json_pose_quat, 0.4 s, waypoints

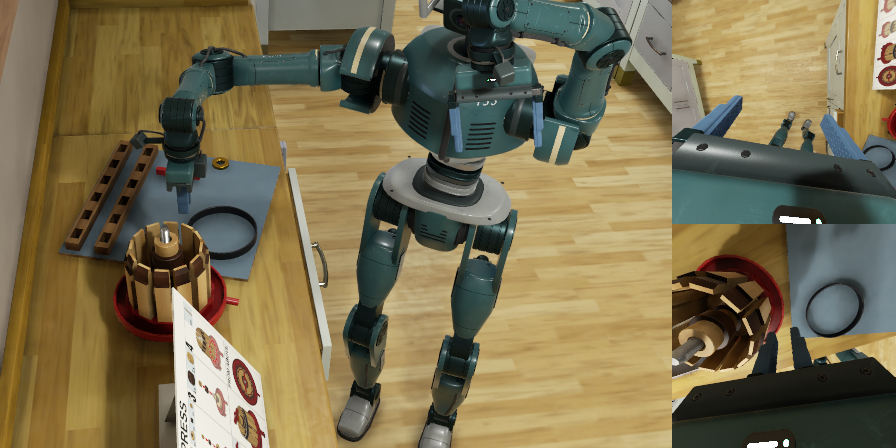R 458 -438 1137, 1 0 -100, -93 -36 -1, 19. L 459 126 1473, 18 29 -94, 20 -95 -26, 110. Base. Camera 1561 210 2239, -71 -22 -67, -35 93 7
{"right": {"position": [0.458, -0.438, 1.137], "rotation": [0.001, -0.825, 0.566, -0.005], "gripper": 0.019}, "left": {"position": [0.459, 0.126, 1.473], "rotation": [0.141, -0.981, -0.087, -0.104], "gripper": 0.110}, "base": [0.000, 0.000, 0.000]}

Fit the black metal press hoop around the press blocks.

{"right": {"position": [0.393, -0.405, 0.994], "rotation": [-0.001, -0.818, 0.575, -0.004]}, "left": {"position": [0.459, 0.126, 1.472]}}
